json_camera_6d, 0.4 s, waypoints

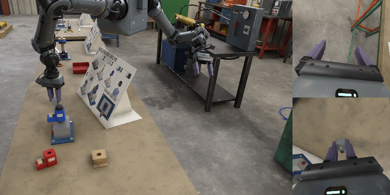R -458 8 1192, -5 89 45, -99 -10 8, 27. L 341 -140 1393, 9 96 -27, -90 -4 -44, 94. Base. Camera 619, 5 -89 -45
{"right": {"position": [-0.458, 0.008, 1.192], "rotation": [-0.118, 0.445, -0.888, -0.992, -0.097, 0.083], "gripper": 0.027}, "left": {"position": [0.341, -0.140, 1.393], "rotation": [0.433, -0.282, -0.856, -0.897, -0.041, -0.440], "gripper": 0.094}, "base": [0.000, 0.000, 0.000]}

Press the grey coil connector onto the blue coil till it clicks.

{"right": {"position": [-0.440, -0.025, 1.105], "rotation": [0.554, 0.403, -0.729, -0.831, 0.215, -0.513], "gripper": 0.000}, "left": {"position": [0.341, -0.141, 1.393], "rotation": [0.433, -0.282, -0.856, -0.897, -0.041, -0.440], "gripper": 0.094}, "base": [0.000, 0.000, 0.000]}
